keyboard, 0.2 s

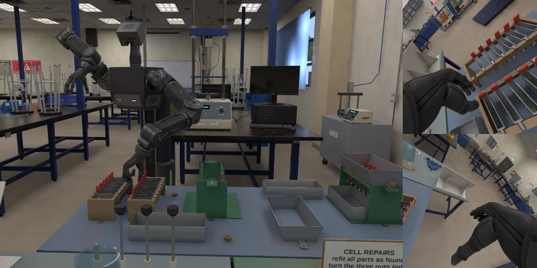R -584 66 1532, 0 100 0, -54 0 -84, 81, tips 13 -10 103, 18 89 104, 3 90 105, -11 90 102, -24 88 86. L -262 399 1220, 14 99 1, 99 -14 8, 18, tips 12 -24 105, 20 -55 106, 5 -54 105, -8 -34 55, -18 -33 50. Base. Camera 562, 0 17 99, 100 -1 0

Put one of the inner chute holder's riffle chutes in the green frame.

L> a4 f26 w2 e2 x1
